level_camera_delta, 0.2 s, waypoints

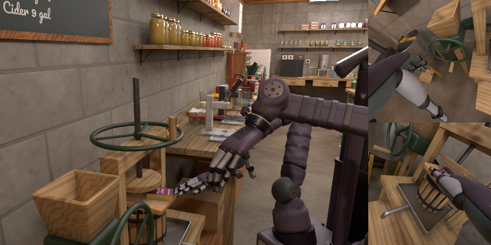R 75 624 1076, -28 93 -22, -89 -34 -31, 32, tips 62 118 83, 27 160 110, 4 171 116, -18 162 111, -41 137 96. L 132 334 700, 0 100 0, 89 0 46, 114, tips 15 24 137, 21 -109 141, 4 -109 141, -13 -110 136, -28 -111 118. Camera 776, 0 24 97, 100 0 0

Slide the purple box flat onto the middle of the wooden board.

R477498497500503500500t500500500i500500500m500499501r500500500l500499501 L500500500
